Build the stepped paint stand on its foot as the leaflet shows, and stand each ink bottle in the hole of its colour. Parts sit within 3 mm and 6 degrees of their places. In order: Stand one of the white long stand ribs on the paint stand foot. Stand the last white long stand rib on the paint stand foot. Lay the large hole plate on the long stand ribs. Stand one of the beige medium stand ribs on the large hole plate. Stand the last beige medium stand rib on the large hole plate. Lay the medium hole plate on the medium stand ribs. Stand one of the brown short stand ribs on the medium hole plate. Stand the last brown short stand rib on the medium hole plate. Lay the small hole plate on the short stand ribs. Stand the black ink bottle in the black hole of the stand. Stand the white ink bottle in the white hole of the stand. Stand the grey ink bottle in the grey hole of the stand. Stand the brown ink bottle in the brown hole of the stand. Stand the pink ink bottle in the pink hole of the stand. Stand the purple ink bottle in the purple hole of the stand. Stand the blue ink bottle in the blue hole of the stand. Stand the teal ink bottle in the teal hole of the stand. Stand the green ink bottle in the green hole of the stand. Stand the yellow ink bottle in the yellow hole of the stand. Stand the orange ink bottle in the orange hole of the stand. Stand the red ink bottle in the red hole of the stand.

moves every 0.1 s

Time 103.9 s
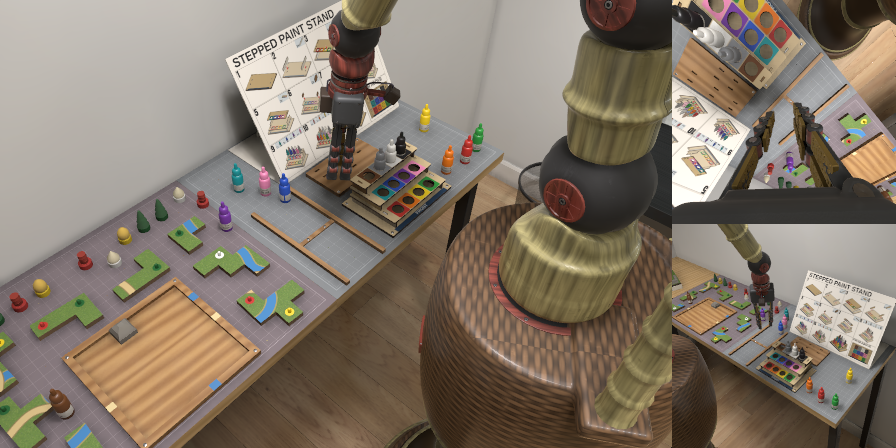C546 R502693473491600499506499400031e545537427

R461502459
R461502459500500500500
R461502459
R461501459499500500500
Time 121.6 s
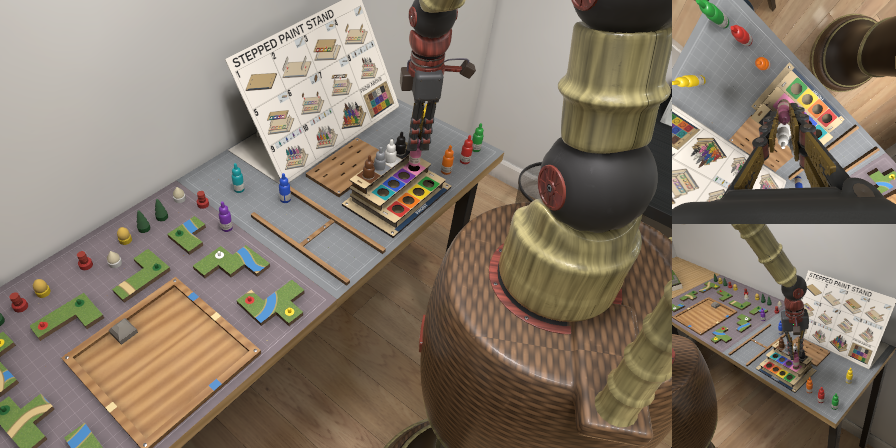C546 R544700502500600500506500400018e561543445

R501503498
R501500499
hold
hold
hold
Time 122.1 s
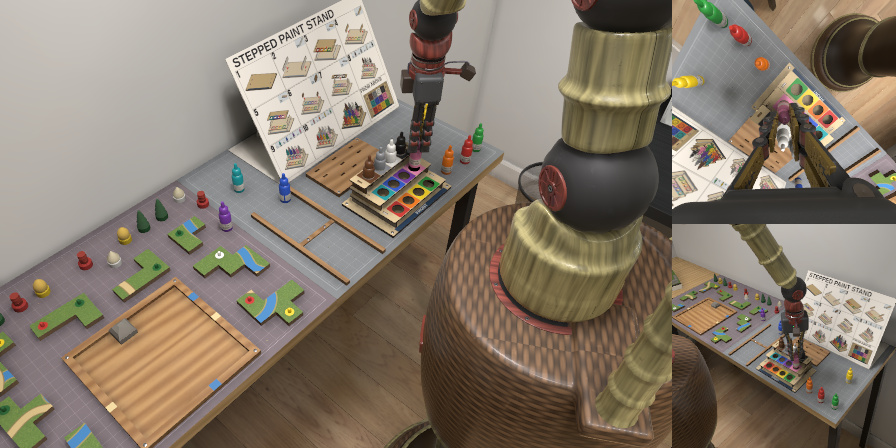C546 R544700502500600500506500400018e561544446

R501501499499501501500
R501504499498501501500
R501508499
R500510499
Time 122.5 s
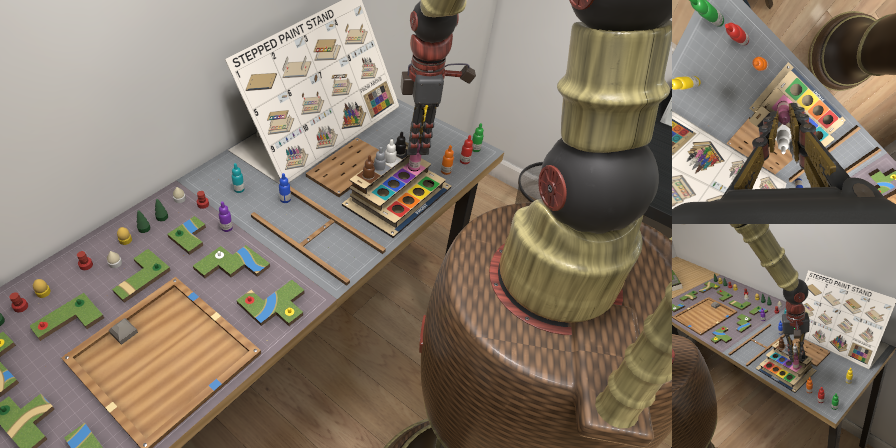C546 R544702502499600498505498400018e560546448

R500511499
R501511498
R501507499
R501503499500500500510
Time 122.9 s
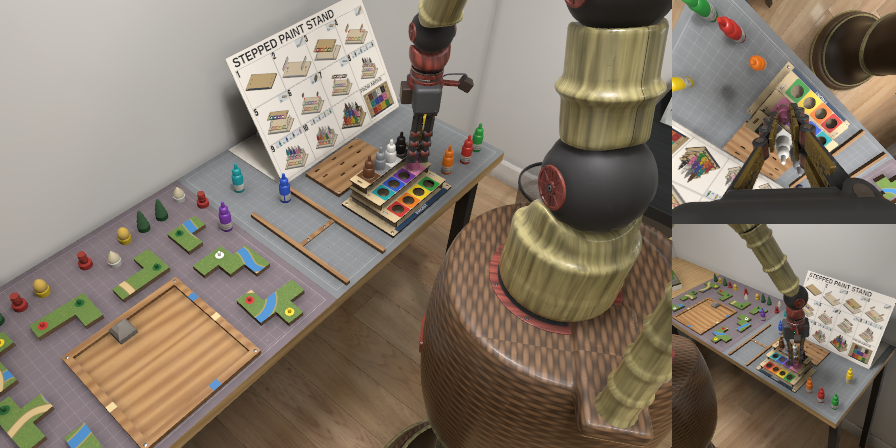C546 R544708502500600498505498400018e560549450

R501500499500500500508
R501500499
hold
hold
